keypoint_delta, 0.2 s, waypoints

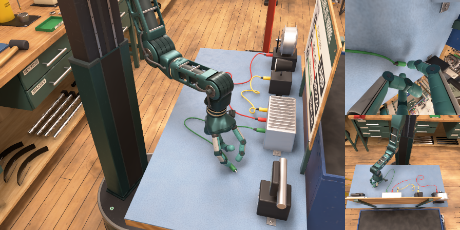R 133 746 677, 27 82 -50, 39 -57 -72, 32, tips 0 29 106, 19 11 152, -19 11 152. Base. Camera 779, -4 64 77, 100 6 0

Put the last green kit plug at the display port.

R498517500501498496498503502t500500500i500500500m500500500 B500500500
